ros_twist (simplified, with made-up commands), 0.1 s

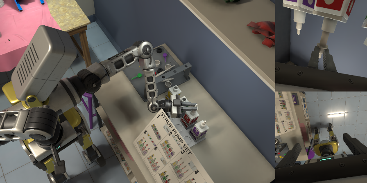R 340 -25 587, 0 0 -100, 0 -100 0, 110. L 369 620 205, 63 77 1, -77 63 -1, 12. Base. Camera 642 -20 1302, -40 36 -84, 62 78 4

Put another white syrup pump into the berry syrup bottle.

right_twist: {linear: {x: 0.000, y: 0.000, z: 0.000}, angular: {x: 0.00, y: 0.00, z: 0.00}}
right_gripper: {position: 0.110}
left_twist: {linear: {x: 0.002, y: 0.002, z: -0.077}, angular: {x: 0.00, y: 0.00, z: 0.00}}
left_gripper: {position: 0.000}
cmd_vel: {linear: {x: 0.000, y: 0.000}, angular: {z: 0.00}}
